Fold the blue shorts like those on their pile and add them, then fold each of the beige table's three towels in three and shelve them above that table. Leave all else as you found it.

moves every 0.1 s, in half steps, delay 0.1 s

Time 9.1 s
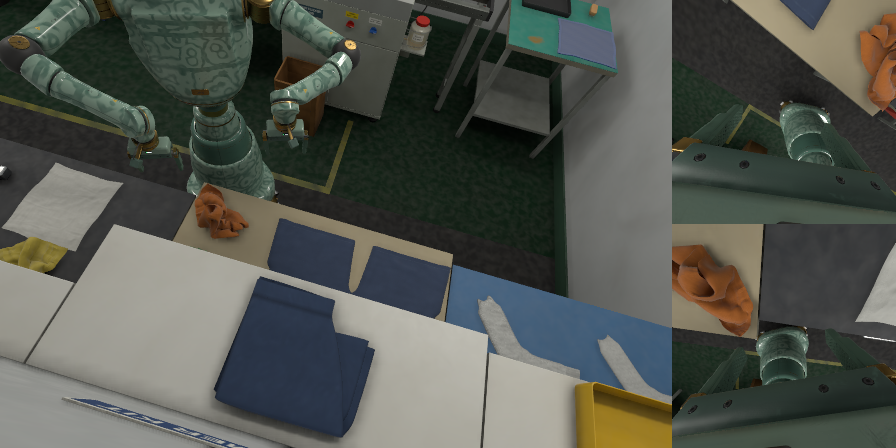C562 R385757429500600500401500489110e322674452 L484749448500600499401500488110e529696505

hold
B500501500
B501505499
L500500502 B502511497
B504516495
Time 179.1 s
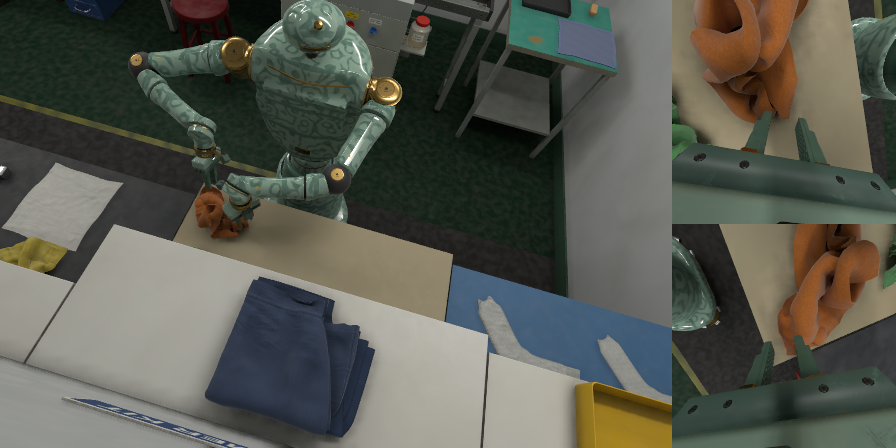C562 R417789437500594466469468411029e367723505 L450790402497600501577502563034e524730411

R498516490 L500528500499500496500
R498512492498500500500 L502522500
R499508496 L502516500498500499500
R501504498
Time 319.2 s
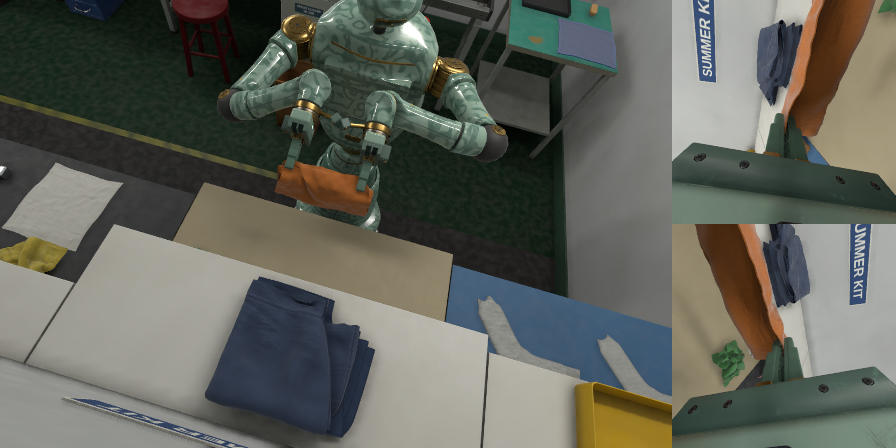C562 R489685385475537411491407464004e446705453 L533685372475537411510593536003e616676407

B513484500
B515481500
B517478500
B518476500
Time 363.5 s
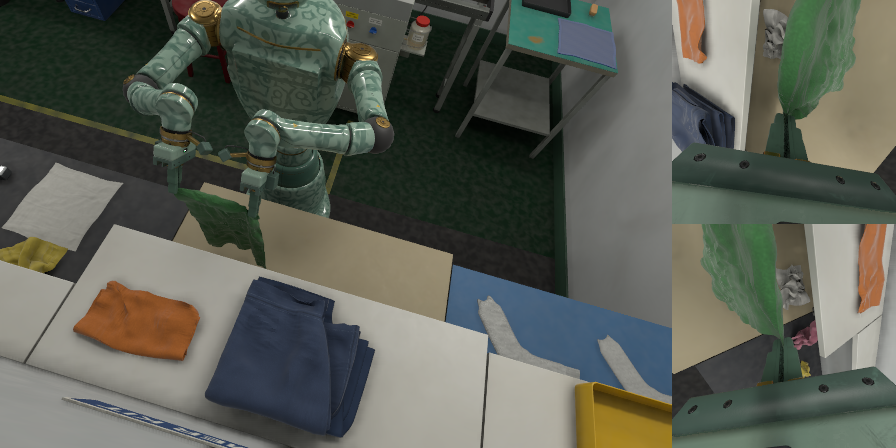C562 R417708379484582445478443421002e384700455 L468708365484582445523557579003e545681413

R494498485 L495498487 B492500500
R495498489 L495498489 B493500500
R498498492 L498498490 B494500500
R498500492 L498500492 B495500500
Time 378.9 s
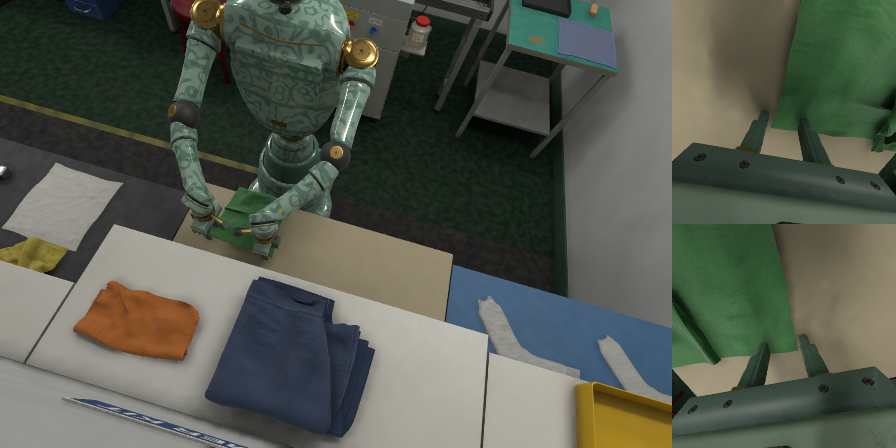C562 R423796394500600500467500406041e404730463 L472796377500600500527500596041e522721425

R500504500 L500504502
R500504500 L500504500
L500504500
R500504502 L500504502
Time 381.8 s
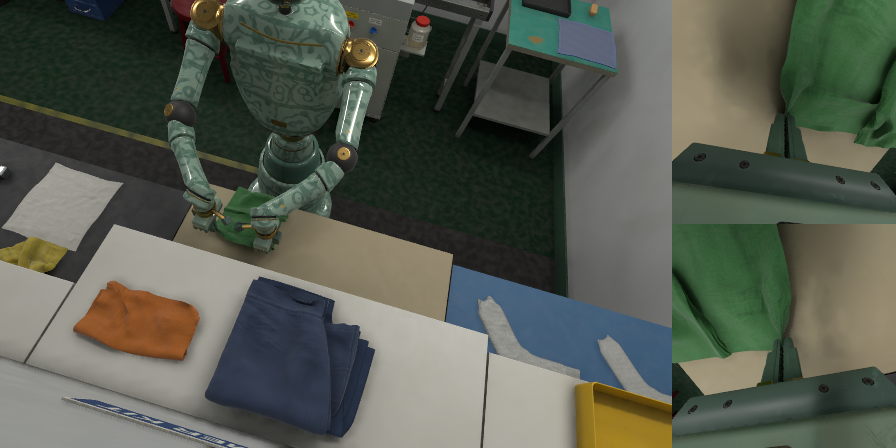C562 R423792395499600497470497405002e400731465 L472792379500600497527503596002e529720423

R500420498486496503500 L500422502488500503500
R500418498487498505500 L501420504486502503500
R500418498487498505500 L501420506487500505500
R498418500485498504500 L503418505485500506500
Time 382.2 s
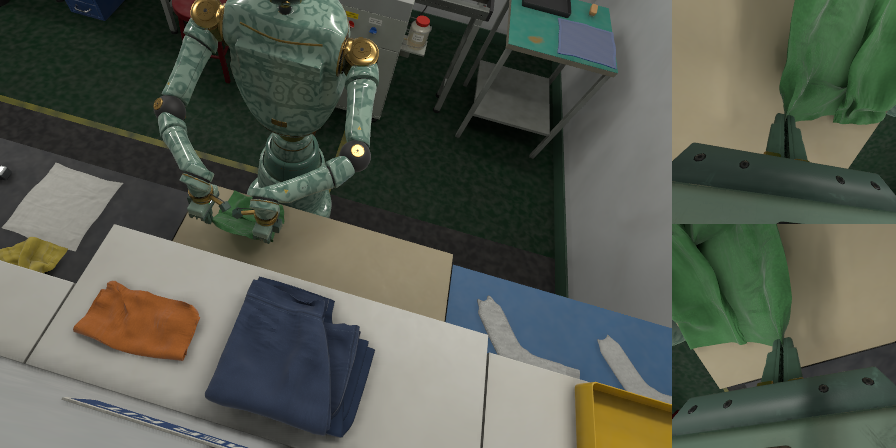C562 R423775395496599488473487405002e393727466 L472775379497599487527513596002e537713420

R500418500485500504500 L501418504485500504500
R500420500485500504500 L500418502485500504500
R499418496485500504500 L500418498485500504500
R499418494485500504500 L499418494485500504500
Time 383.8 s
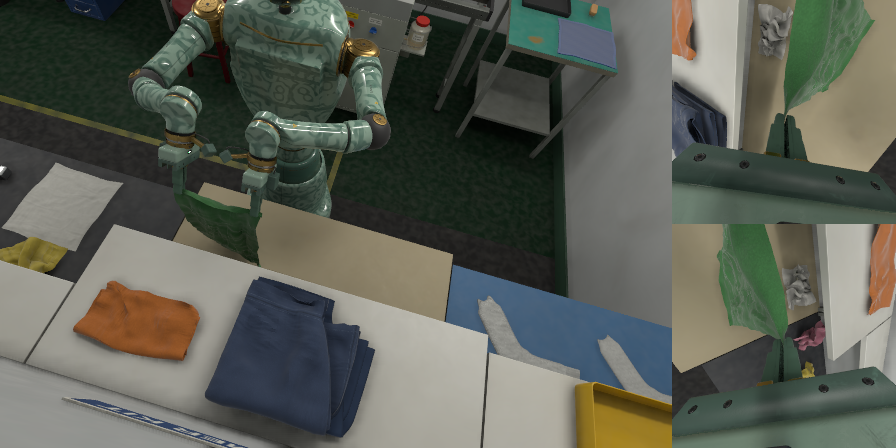C562 R419710380485583447478445420002e387699459 L469710367486583446522556580002e543683418

hold
R500498502
hold
hold
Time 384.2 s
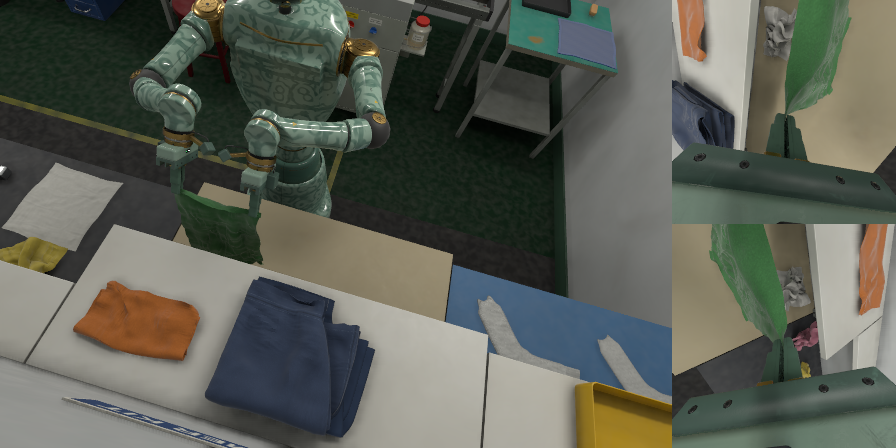C562 R419709379485582445478443421002e388699459 L469708365486582445522557579002e543682418

L500498502
hold
hold
hold
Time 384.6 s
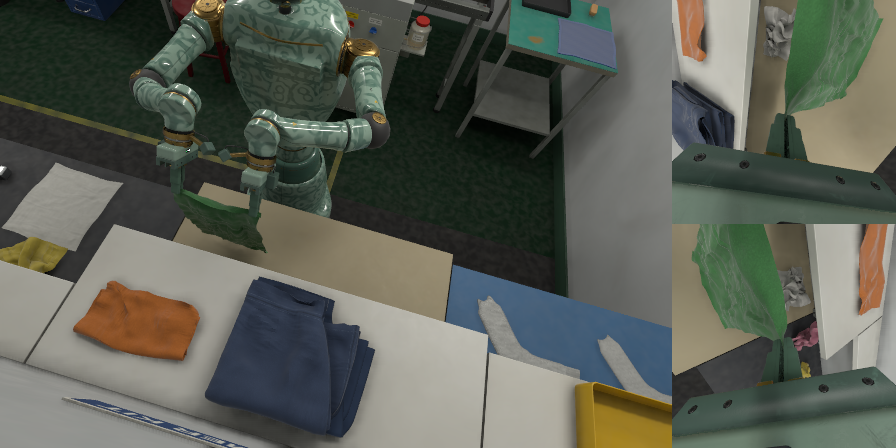C562 R419708379485582445478443421002e388699459 L469708365486582445522557579002e543682418

R496498501 L502498500
R494498501 L504496499500502502500
R494498501 L506496499
R494496501 L506496499
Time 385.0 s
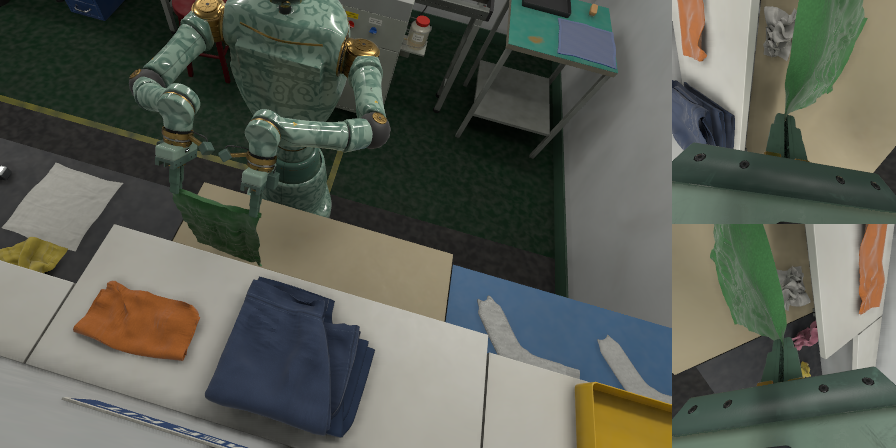C562 R418708379485582445478443421002e387699459 L469708365485582445522557579002e543682418

R494496501 L506496499
R494496501 L504496499
hold
hold
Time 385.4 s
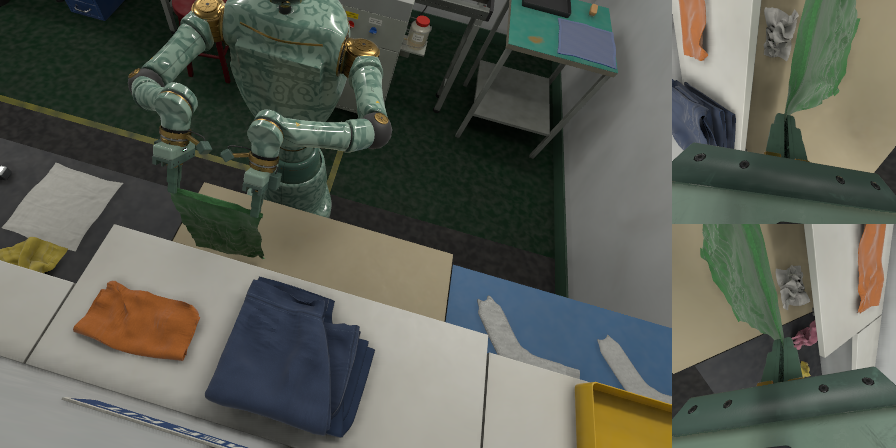C562 R417708379485582445478443421002e387698459 L470707365484582445522557579002e544682418

hold
hold
hold
hold
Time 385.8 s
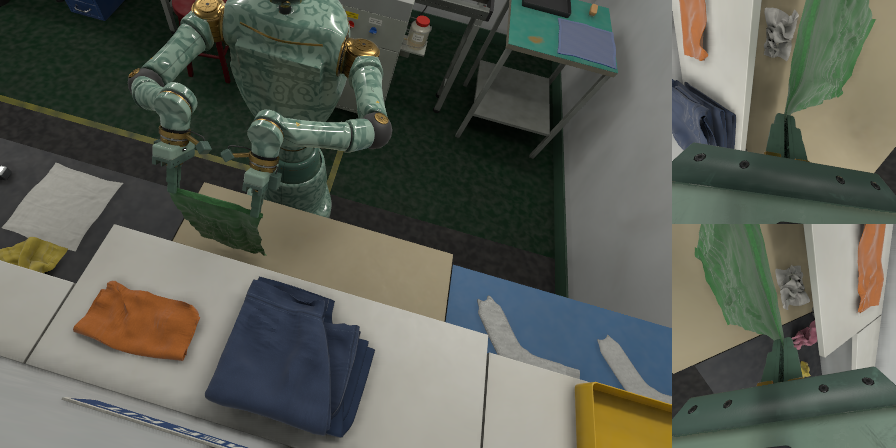C562 R417708379485582445478443421002e387698459 L470707365484582445522557579002e544682418

hold
hold
hold
hold
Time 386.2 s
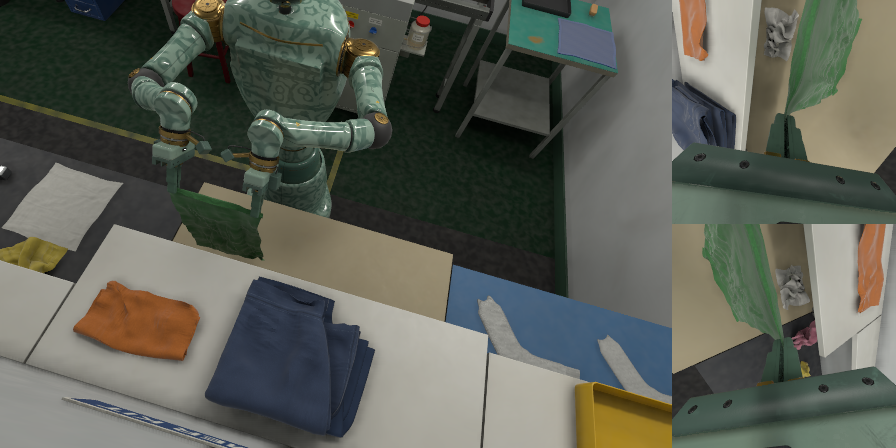C562 R417708379485582445478443421002e387698459 L470707365484582445522557579002e544682418

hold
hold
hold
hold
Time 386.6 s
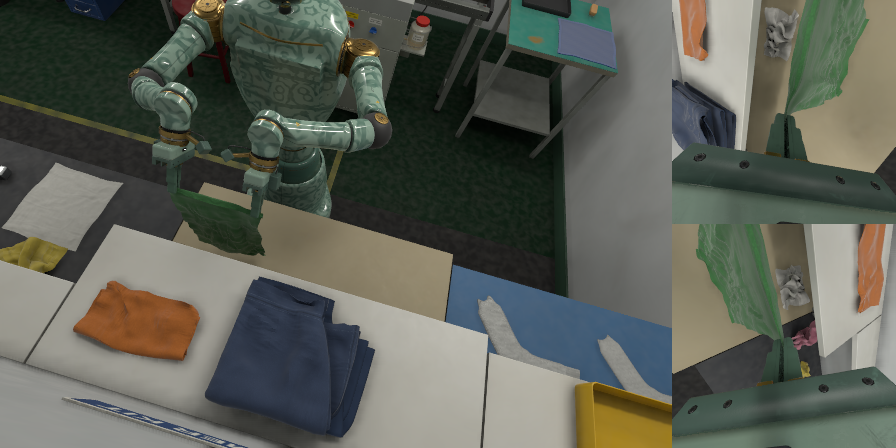C562 R417708379485582445478443421002e387698459 L470707365484582445522557579002e544682418

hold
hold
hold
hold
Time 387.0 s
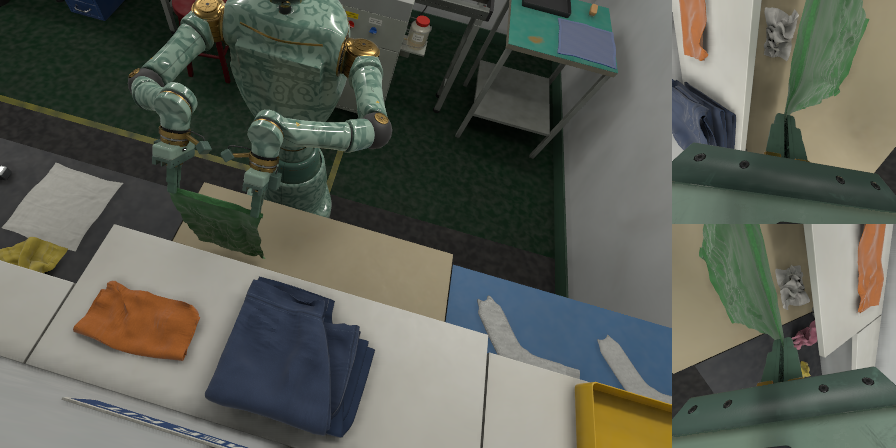C562 R417708379485582445478443421002e387698459 L470707365484582445522557579002e544682418

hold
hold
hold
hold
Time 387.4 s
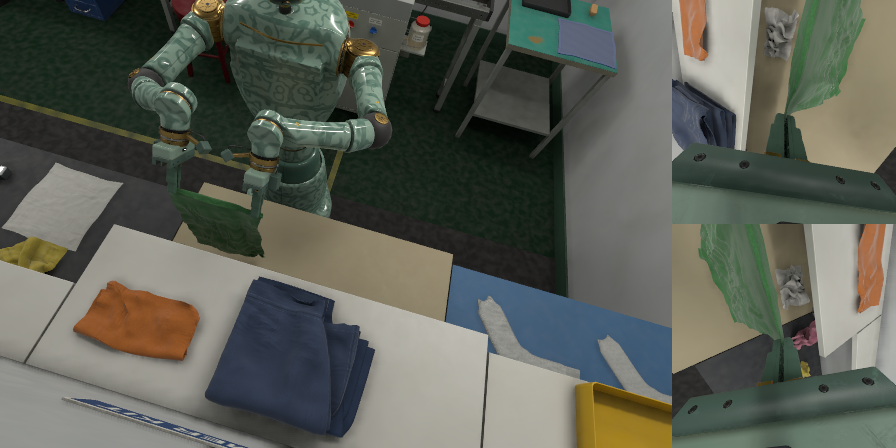C562 R417708379485582445478443421002e387698459 L470707365484582445522557579002e544682418

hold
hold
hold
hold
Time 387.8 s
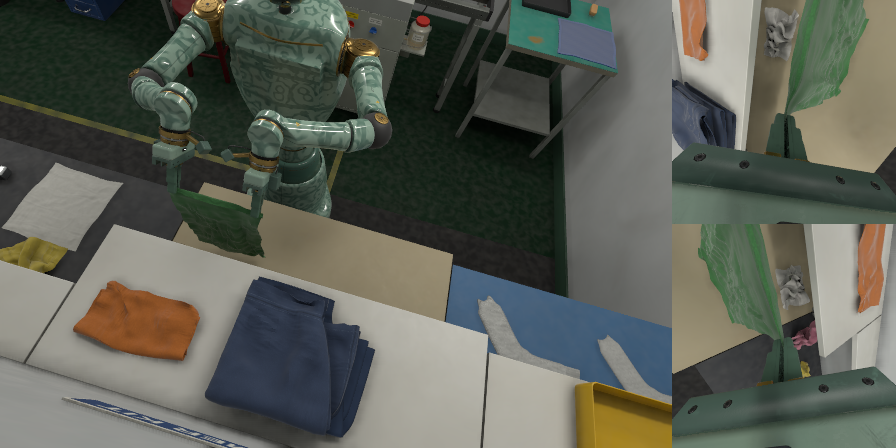C562 R417708379485582445478443421002e387698459 L470707365484582445522557579002e544682418

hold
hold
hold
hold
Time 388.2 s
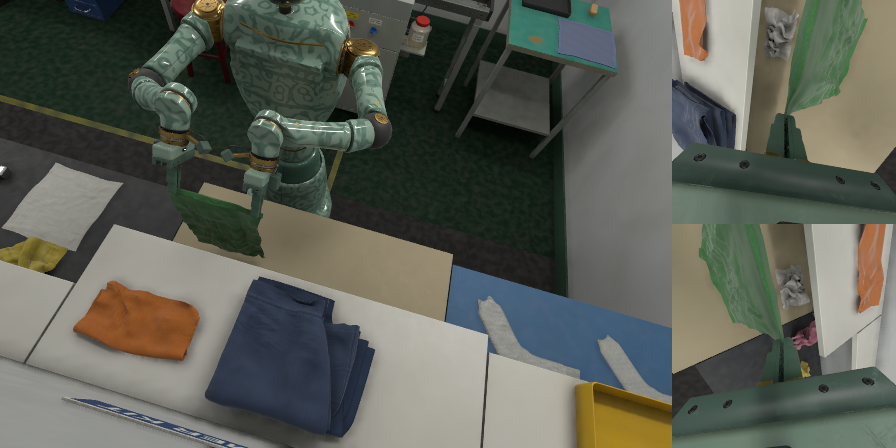C562 R417708379485582445478443421002e387698459 L470707365484582445522557579002e544682418

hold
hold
R498504490 L498504490
R495510481500500502500 L495508481
R495516481502500501500 L495516479502498500500
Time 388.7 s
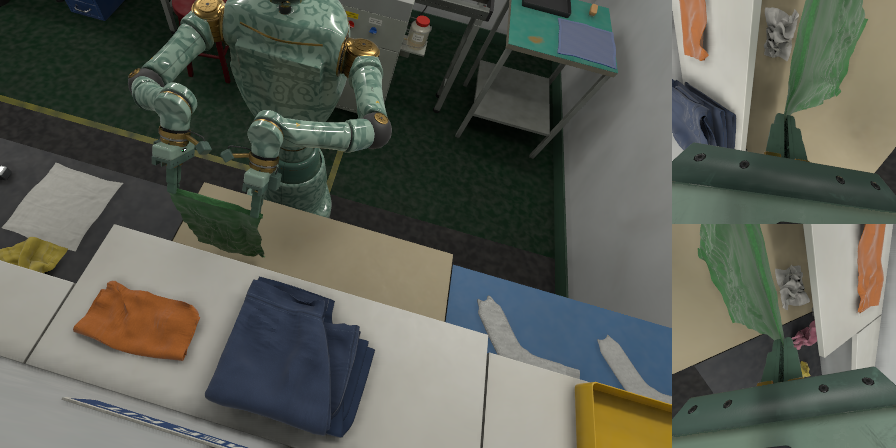C562 R417708379485582445478443421002e387698459 L470708364484582445522557579002e544683418

R497522488504500499500 L495522487504498499500
R501526506508500498500 L502526508508500498500
R506526525512500497500 L507528527512500497500
R512522538514500497500 L512522538514500497500
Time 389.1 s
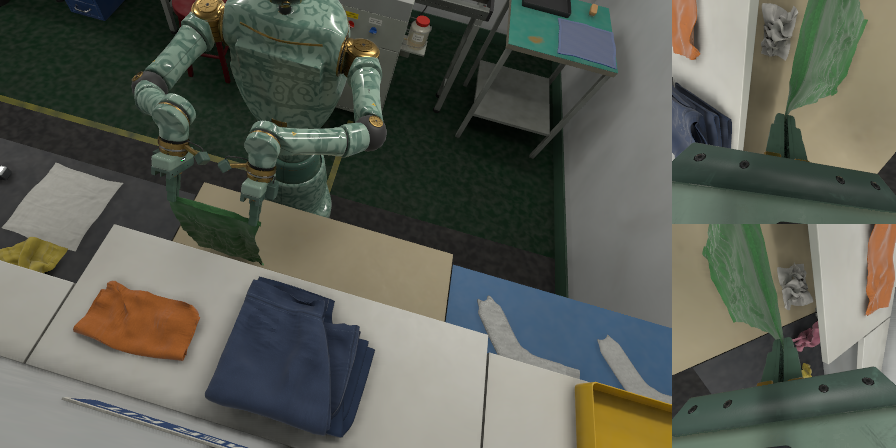C562 R416713376485584448478446419002e389700458 L469712361485584448522554581002e541685418

R511516545514500497500 L513516544513500495500
R512512546514500497500 L514512548513500495500
R512512548514500497500 L514510548514500497500
R512512548515500496500 L514510548514500497500
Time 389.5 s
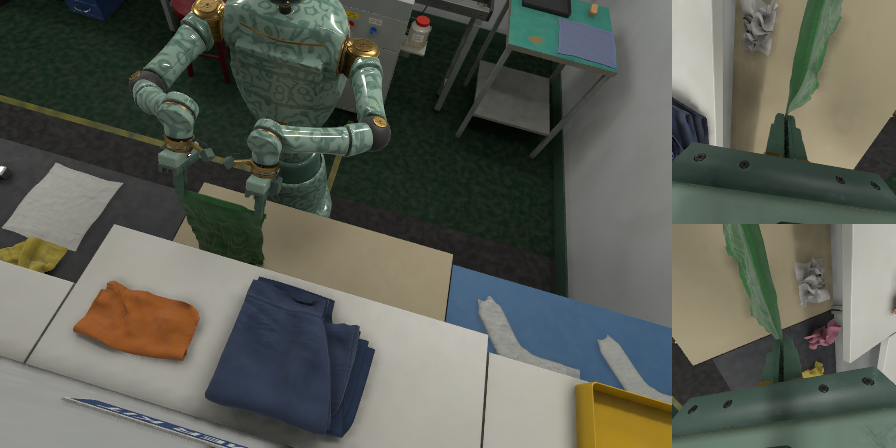C562 R419717385487589456476454414002e386701460 L471717370488589456524546586002e545685418

R514512548515500496500 L514512548514500497500
R512512546514500497500 L514514546515500494500
R512512546514500497500 L511514545515500496500
R511514545514500497500 L511514545514500497500
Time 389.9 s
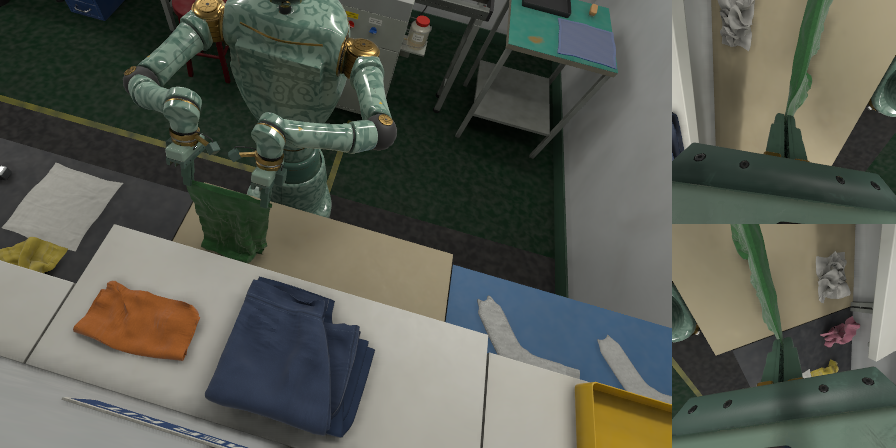C562 R421720395490593465475463410002e382699462 L474719380490593465525536590002e548684418

R511516543514500497500 L513516544512498497500
R513518542514500497500e489500507 L512518540511498495500
R510520541512500497500 L512522538511500495500
R510526539510500498500 L512524538512500497500
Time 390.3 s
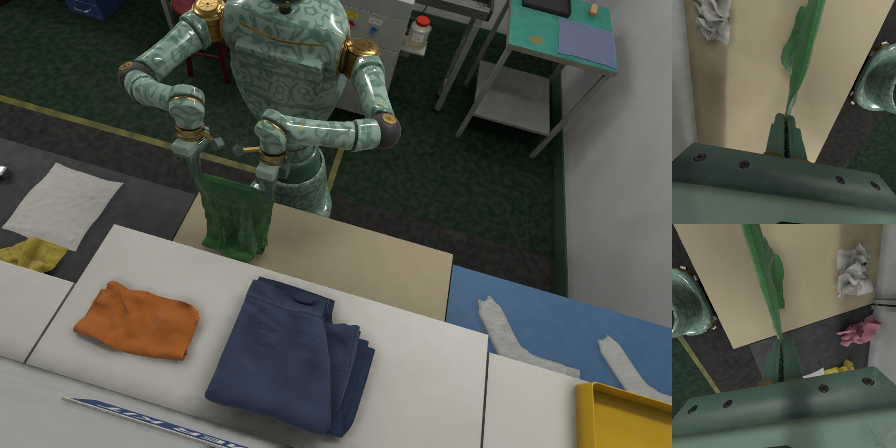C562 R424724404492596474475472407002e379698464 L477723389492596473525528593002e550683419

R510526539510500498500 L512526538512500497500
R512528538512500497500 L512528538510500498500
R509530537512500497500 L510530539510500498500
R509530535512500497500 L509530537512500497500
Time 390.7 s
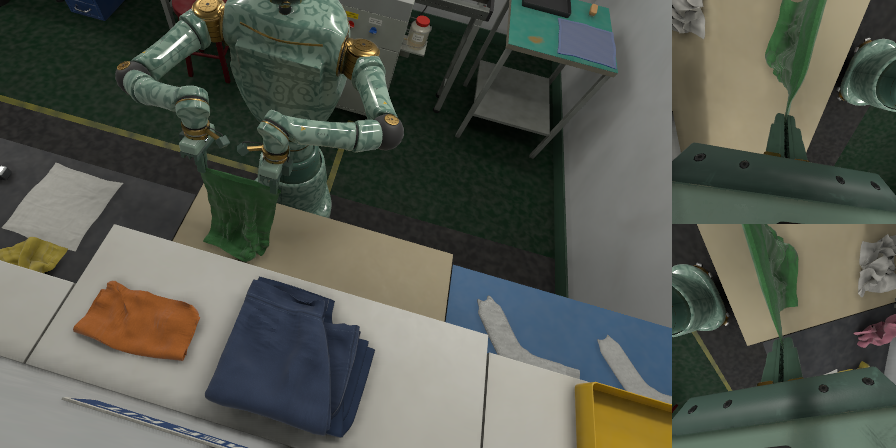C562 R426729412494598480474480406002e377699466 L479729397494598480526520594002e553684419

R509530535510500498500 L511530534512500497500
R509530535510500498500 L511530534509500496500
R509530535510500498500e496520507 L511530534509500496500
R508530533510500498500 L508530533510500498500
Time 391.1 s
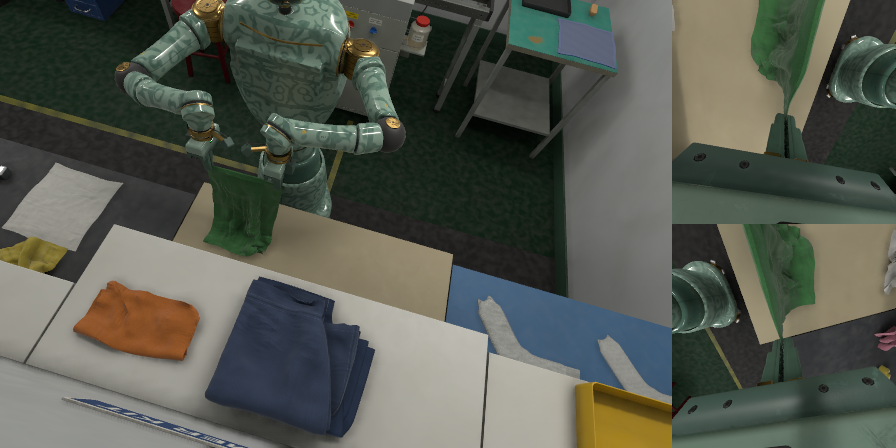C562 R428736419496599488474487404002e375701467 L481736405496599488526513596002e555687419

R508532531510502498500 L508532531510500498500
R508534531512500497500 L510534531510500498500
R508534531512500497500 L510534531510500498500
R508532531510500498500 L510534531512500497500
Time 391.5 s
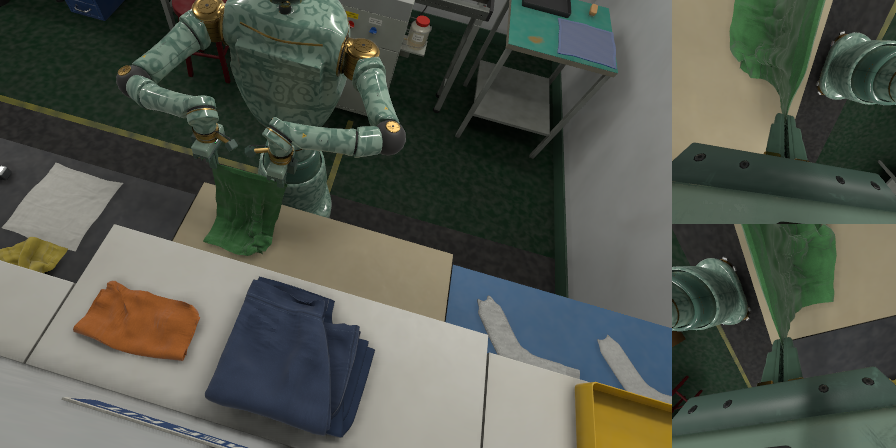C562 R430743426498600495473495404002e374706469 L483743411498600495526506596002e556690419

R508534531510500498500 L510532531512500497500
R508534531510500498500 L508532531510500498500
R508534531510500498500 L510534531507500496500
R507532529508500498500 L510534531507500496500
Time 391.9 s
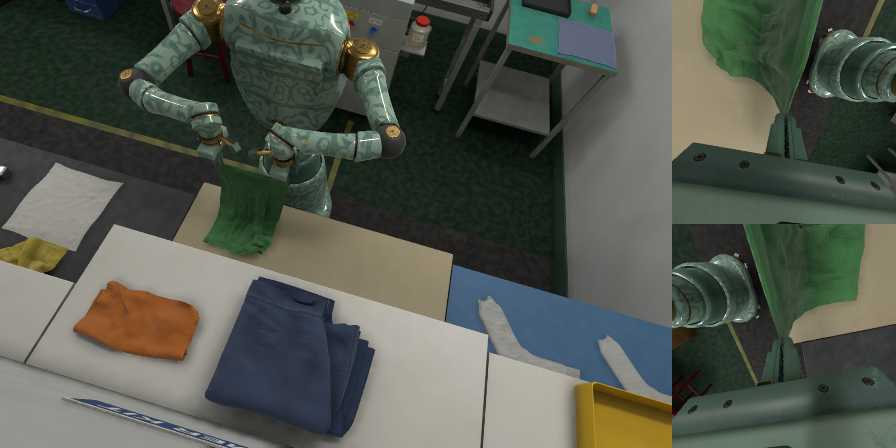C562 R432751432500600502473502404002e373710471 L484750418500600502526498596002e557694419

R507534529508500498500e501530510 L508534531510500498500
R507534529510500498500 L507532529510500498500
R507534529510500498500 L509534529508500498500
R507532529508500498500 L509532529508500498500
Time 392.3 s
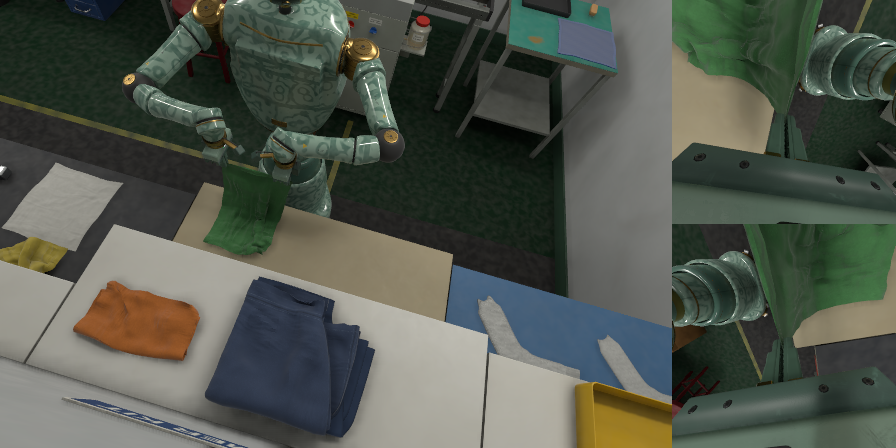C562 R433758439502600508473509404002e373716473 L486758424502600509526491596002e557699420

R508532531508500498500 L510532531508500498500
R508530533506500499500 L510530532506500499500
R509528535504500499500 L509528535504500499500
R509526535 L509526537
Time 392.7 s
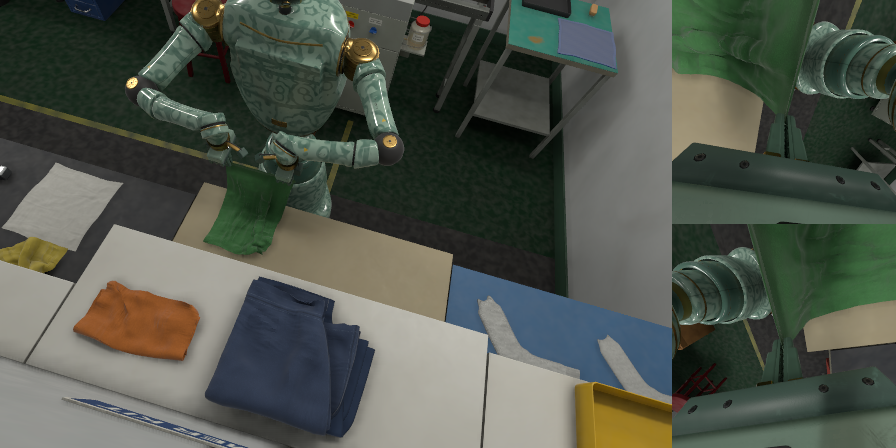C562 R435765445503599514473514405002e373720475 L488765430503599514526486596002e558704420

R509528535 L511526534
R507532529e503532518 L509532529
R505536521 L507536521
R501536504 L503536503
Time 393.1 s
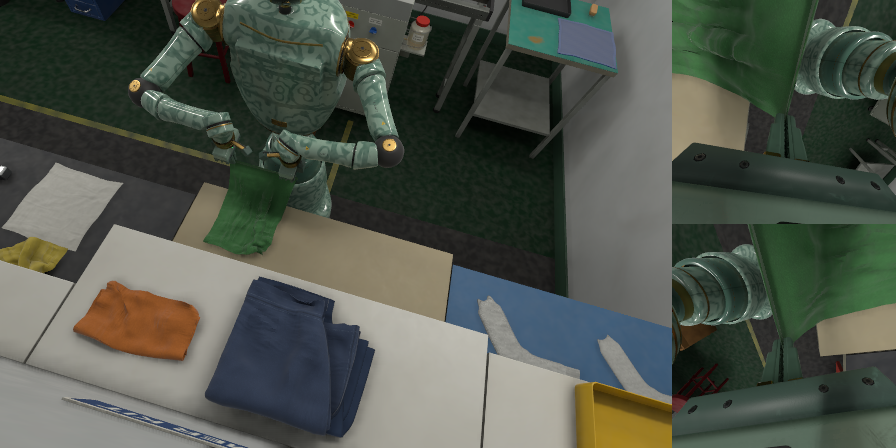C562 R437772452504599514473515405002e373726479 L490771437503599514526485595002e559708422

R495534487 L497534486
R491526473 L493526473
R489516464 L491516463
R489510457 L487510458
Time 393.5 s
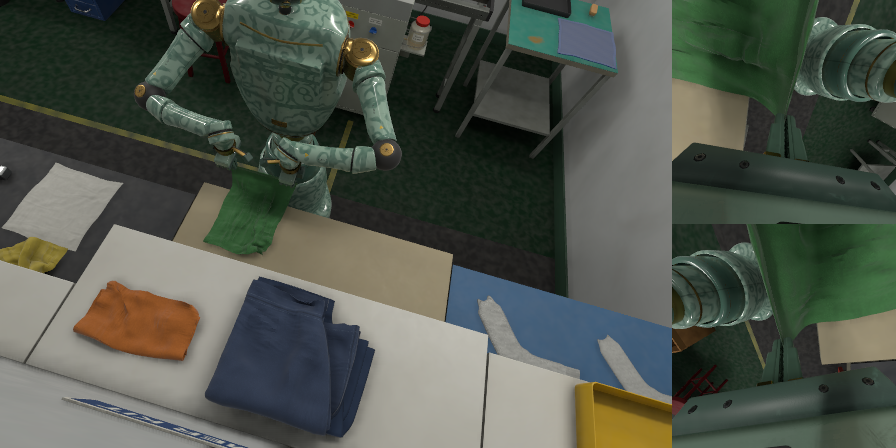C562 R436779450504599515473515405002e374731481 L489778435503599515526485595002e559713423

R489506455 L487508456
R487506456 L489506455
R487506458e516506492 L489506457
R488508460 L487508458
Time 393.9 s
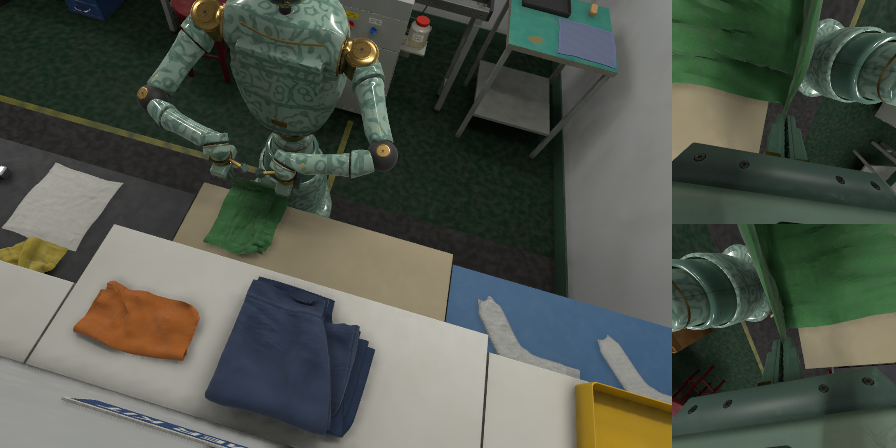C562 R434781441504599515473515405002e377731479 L487781426504599515526485595002e556713422

R488512462 L488510460
R491512463 L491512463
R492510467 L492512469
R494508477 L494510477
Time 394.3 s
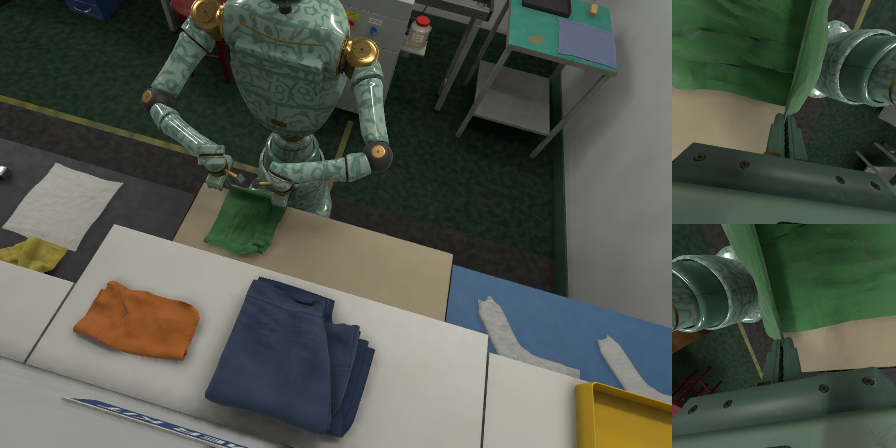C562 R432784433504599515473515405002e380732477 L484783418504599515526485595002e552715422

R494506485 L496506485
R496502493
hold
hold
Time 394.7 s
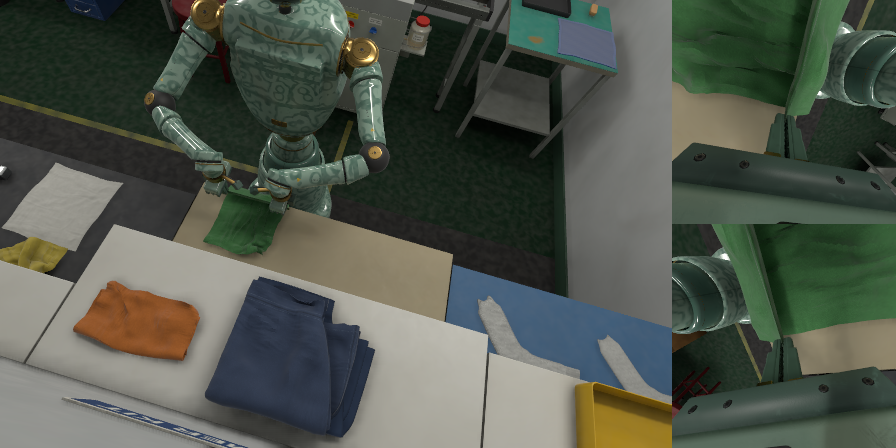C562 R430785429504599515473515405002e382733476 L483785414503599515526485595002e551716422

hold
L500500500
R500502500502500500500 L500502498502502500500
R499506496504500499500 L499504496
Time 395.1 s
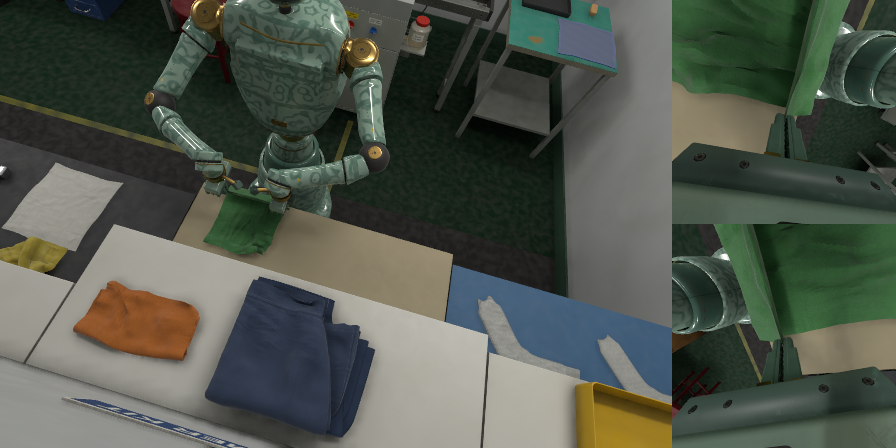C562 R431785429504599514473515405002e382733476 L483785414503599515526485595002e551716422

R500510492506500499500 L498508492503500497500
R499512490506500499500 L498512490507500496500
R499516488508500498500 L497516488508500498500
R497520488507500496500 L497518488508500498500
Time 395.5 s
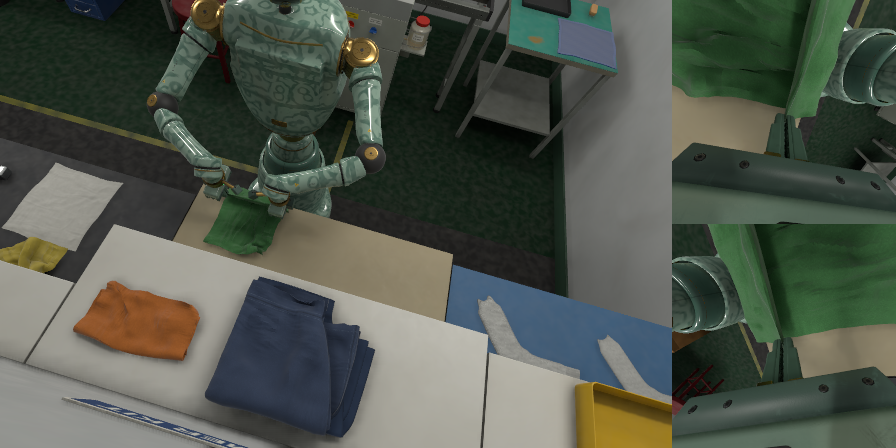C562 R430788427505598519474519406002e384733475 L483787412505598519526481594002e548717422

R498518490507500496500 L497520488508500498500
R498516492506500499500 L498518492506500499500
R498514492504500499500 L499514494503500497500
R499512494504500499500 L499510494503502497500
